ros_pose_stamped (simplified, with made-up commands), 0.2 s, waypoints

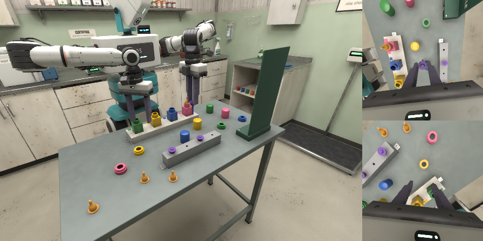R 391 -154 136, 0 0 -100, -83 -55 0, 66. L 491 63 187, 1 0 -100, 100 -8 1, 30. Base. Camera 1004 -437 485, -67 56 -49, 65 76 -3
right_pose: {position: {x: 0.3914, y: -0.1542, z: 0.1358}, orientation: {x: -0.881, y: 0.473, z: 0.003, w: 0.001}}
right_gripper: {position: 0.0658}
left_pose: {position: {x: 0.4912, y: 0.0629, z: 0.1870}, orientation: {x: 0.735, y: 0.678, z: 0.002, w: 0.004}}
left_gripper: {position: 0.0300}
base: {forward: 0.0000, left: 0.0000, turn_left: 0.000}

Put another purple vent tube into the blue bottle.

right_pose: {position: {x: 0.4142, y: -0.1954, z: 0.1168}, orientation: {x: -0.937, y: 0.350, z: -0.001, w: -0.001}}
left_pose: {position: {x: 0.4405, y: 0.0589, z: 0.1930}, orientation: {x: 0.734, y: 0.679, z: -0.003, w: 0.000}}
left_gripper: {position: 0.0258}
